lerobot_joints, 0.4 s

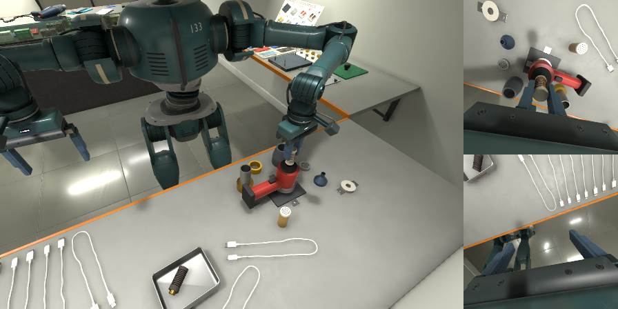R joints 124 83 -111 126 -79 98 -137, 332 -347 268, 0 0 -100, 0 -100 0, 110. L joints 90 54 -94 110 -91 87 -109, 431 233 175, -1 1 -100, 26 -97 -1, 25. Torso joints 428. Base. Camera 824 -105 642, -67 26 -69, 37 93 -1
{"right_j1.pos": 124.0, "right_j2.pos": 82.8, "right_j3.pos": -110.7, "right_j4.pos": 125.6, "right_j5.pos": -79.1, "right_j6.pos": 98.2, "right_j7.pos": -137.2, "right_grip.pos": 100, "left_j1.pos": 90.3, "left_j2.pos": 54.1, "left_j3.pos": -94.2, "left_j4.pos": 109.8, "left_j5.pos": -90.9, "left_j6.pos": 86.9, "left_j7.pos": -109.2, "left_grip.pos": 22, "t1.pos": 428.1, "forward.pos": 0.0, "left.pos": 0.0, "turn_left.pos": 0.0}

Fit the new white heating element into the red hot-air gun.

{"right_j1.pos": 124.0, "right_j2.pos": 82.8, "right_j3.pos": -110.7, "right_j4.pos": 125.6, "right_j5.pos": -79.1, "right_j6.pos": 98.2, "right_j7.pos": -137.2, "right_grip.pos": 100, "left_j1.pos": 89.6, "left_j2.pos": 54.0, "left_j3.pos": -94.5, "left_j4.pos": 109.7, "left_j5.pos": -91.6, "left_j6.pos": 86.2, "left_j7.pos": -109.2, "left_grip.pos": 12, "t1.pos": 428.2, "forward.pos": 0.0, "left.pos": 0.1, "turn_left.pos": 0.0}
